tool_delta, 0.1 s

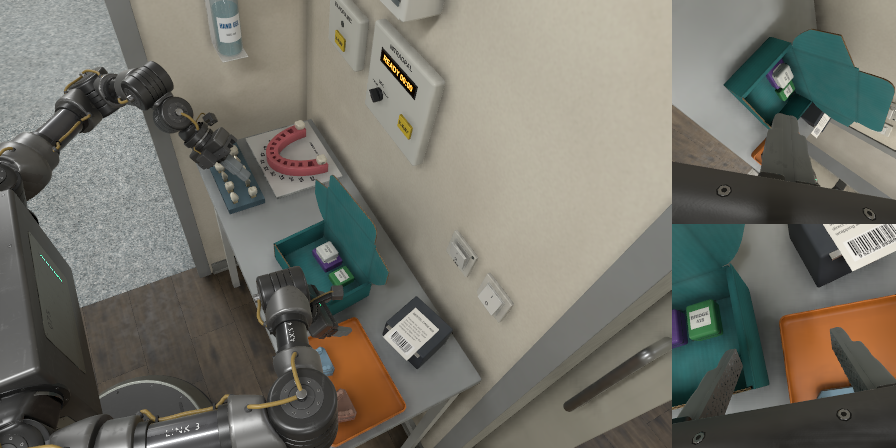R 55 1013 493, 54 78 30, 48 1 -88, 82. L -175 871 787, 70 69 -18, 67 -72 -17, 0. Base. Camera 1122, 4 80 60, 100 -5 0

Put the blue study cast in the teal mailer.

R466539488498492502500 L500500500500500500500 B500500500
